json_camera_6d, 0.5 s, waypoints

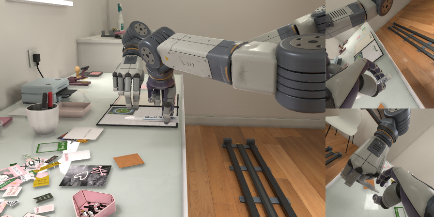R -77 -12 819, -1 99 12, -9 11 -99, 30, tips 15 25 124, 23 69 125, 6 69 125, -10 41 66, -22 39 60. L 12 23 807, -1 96 29, -6 29 -96, 12, tips 15 -33 125, 23 -60 125, 6 -60 125, -10 -43 56, -22 -42 51. Camera 351, 1 -96 -29
{"right": {"position": [-0.077, -0.012, 0.819], "rotation": [0.996, 0.017, -0.092, -0.093, 0.115, -0.989], "gripper": 0.030, "thumb": [0.015, 0.025, 0.124], "index": [0.023, 0.069, 0.125], "middle": [0.006, 0.069, 0.125], "ring": [-0.010, 0.041, 0.066], "little": [-0.022, 0.039, 0.060]}, "left": {"position": [0.012, 0.023, 0.807], "rotation": [0.998, 0.028, -0.053, -0.059, 0.289, -0.956], "gripper": 0.012, "thumb": [0.015, -0.033, 0.125], "index": [0.023, -0.060, 0.125], "middle": [0.006, -0.060, 0.125], "ring": [-0.010, -0.043, 0.056], "little": [-0.022, -0.042, 0.051]}}

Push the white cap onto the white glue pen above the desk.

{"right": {"position": [-0.060, -0.076, 0.913], "rotation": [0.996, 0.016, -0.092, -0.093, 0.115, -0.989], "gripper": 0.030, "thumb": [0.015, 0.025, 0.124], "index": [0.023, 0.069, 0.125], "middle": [0.006, 0.069, 0.125], "ring": [-0.010, 0.040, 0.066], "little": [-0.021, 0.040, 0.060]}, "left": {"position": [-0.004, 0.055, 0.836], "rotation": [0.996, -0.016, 0.087, 0.088, 0.286, -0.954], "gripper": 0.000, "thumb": [0.016, -0.051, 0.119], "index": [0.022, -0.052, 0.122], "middle": [0.006, -0.050, 0.121], "ring": [-0.010, -0.043, 0.056], "little": [-0.022, -0.042, 0.051]}}
